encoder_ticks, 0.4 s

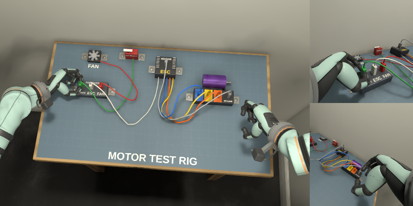R joints 116 91 -75 114 -104 64 -137, 567 -199 160, 4 40 -92, 100 4 6, 16, tips 14 19 91, 14 59 92, 5 36 62. L joints 83 72 -63 73 143 -42 19, 704 246 32, 1 -74 -68, -99 7 -8, 4, tips 18 -26 91, 16 -48 92, 6 -38 53. Torso joints 112. Base. Camera 343 9 979, 31 1 -95, 3 -100 -1
3365,3083,1192,3346,866,2781,488,16,14,19,91,14,59,92,5,36,62,2993,2871,1331,2882,3671,1571,2263,4,18,-26,91,16,-48,92,6,-38,53,112,0,0,2048

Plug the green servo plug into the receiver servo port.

3366,3080,1192,3342,866,2784,486,17,15,19,91,13,59,92,5,36,62,2979,2863,1341,2879,3661,1572,2261,0,19,-53,72,21,-24,71,6,-38,53,111,0,0,2048
